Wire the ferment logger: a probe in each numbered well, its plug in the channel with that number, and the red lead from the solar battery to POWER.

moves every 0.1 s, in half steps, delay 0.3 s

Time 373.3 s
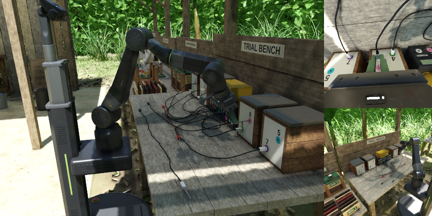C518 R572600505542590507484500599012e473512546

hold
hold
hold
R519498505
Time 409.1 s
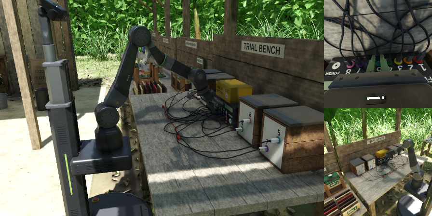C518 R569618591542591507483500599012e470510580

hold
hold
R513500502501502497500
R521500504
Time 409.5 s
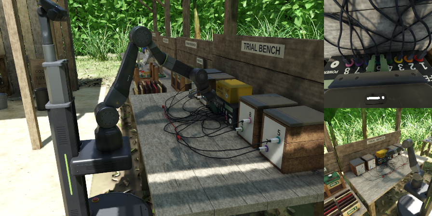C518 R570618592542591507483500599012e471511580

R525500504500500496500
R528502504
R525502504
R520502502
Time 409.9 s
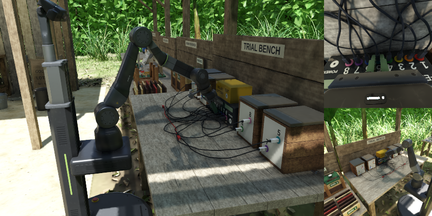C518 R571617592541591507484500599012e472512580

R510500501502500496500
R497500499501500497500
R495500499
R497500499500500500500
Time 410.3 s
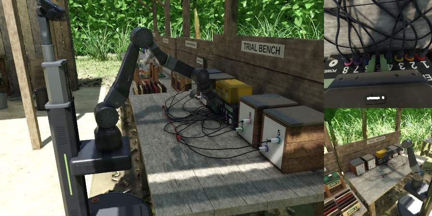C518 R572618592541591507483500599012e473512580

R497500499
hold
R497500499500500500511
hold
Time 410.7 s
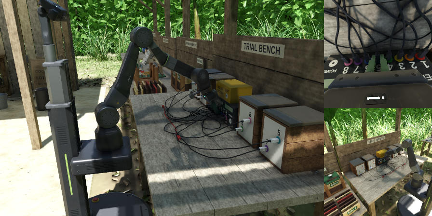C518 R572618592542591507483500599012e472512580

hold
hold
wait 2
R497496499
R493490500
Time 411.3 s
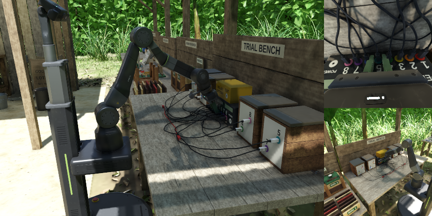C518 R572618592541591507483500599023e472512580

R486480496
R475464496
R461450497500498500500
R441446514500486500500
R423452535500472500500
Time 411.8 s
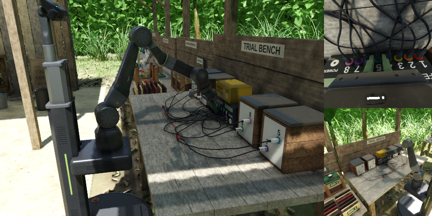C518 R570616592541591507483500599023e470511580

R416472558500458500500
R415494577500446500500
R416504586500440500500
R414504587500440500500
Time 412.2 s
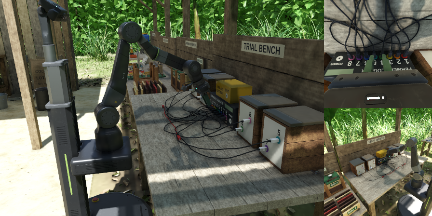C518 R561607594541591510476500597023e456504577

R413504585500440500500
R413504585501438502500
R413504585501438502500
R412506584501440502500
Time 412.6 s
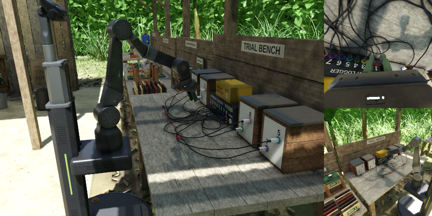C518 R540605612533591527436501577023e446502576

R412506584500440500500
R411504582500440500500
R415506580501440502500
R422510573501444502500
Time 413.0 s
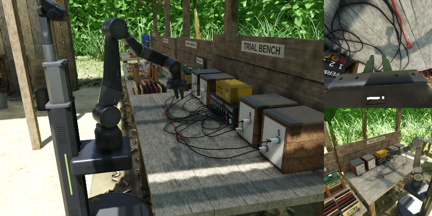C518 R524606628520591537411500546023e440501577

R436522558501456502500
R454532541500470500500
R476532523500484500500
R491524508501492502500
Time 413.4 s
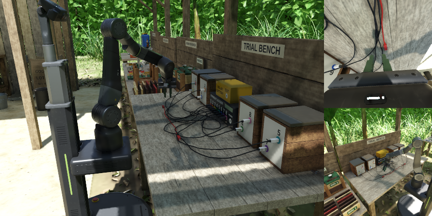C518 R503608647500591542400500499023e439501580

R497512499
hold
hold
hold
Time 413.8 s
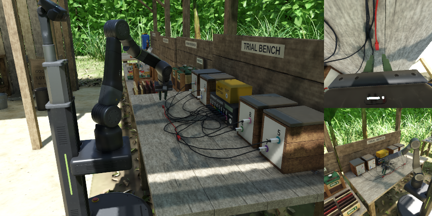C518 R496614653493591541401500483023e442502586

R500504500
R500512500
R502524499500498500500
R503534501500496500500
R502536499
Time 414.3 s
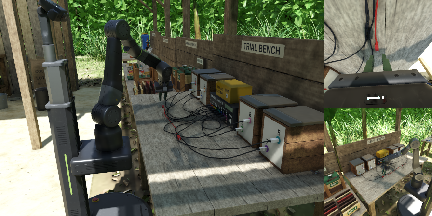C518 R496615653493591542401500483023e442503586

R500534500
R499526498
R499516498
R499506498
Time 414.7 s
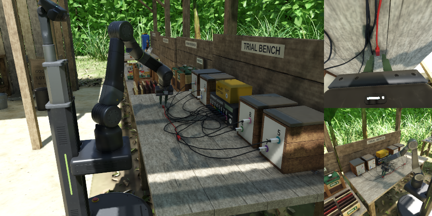C518 R497621654492591541402499482023e446504590

hold
hold
R499498498502500499477
hold
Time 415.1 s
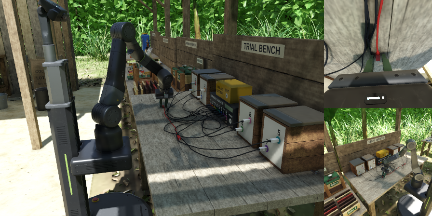C518 R497626654492591541402499482023e448505592

hold
hold
hold
hold
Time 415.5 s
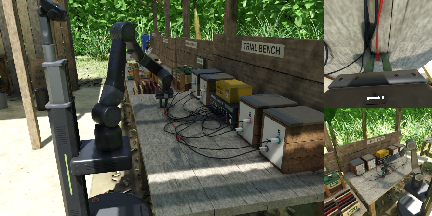C518 R497626654492590542402500481023e448505592

hold
hold
hold
R501488497
